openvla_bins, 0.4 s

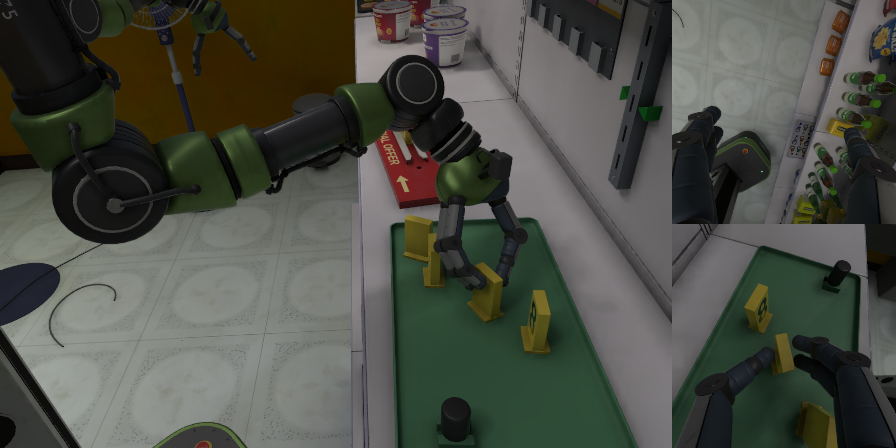R 178 59 602, 12 99 -12, -96 8 -26, 18, tips 0 -18 145, 12 17 147, -12 17 147. L -291 -423 1332, 18 73 66, 97 -23 -1, 126, tips 0 75 145, 12 -74 147, -12 -74 147. Base. Camera 1438, -10 -82 -57

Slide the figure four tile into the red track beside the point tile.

128 129 129 128 128 128 0 128 132 128 128 124 128 128 123 128 128 128 128 128 128 128 255 128 128 128 128 128 128 128 128 128 128 128 128
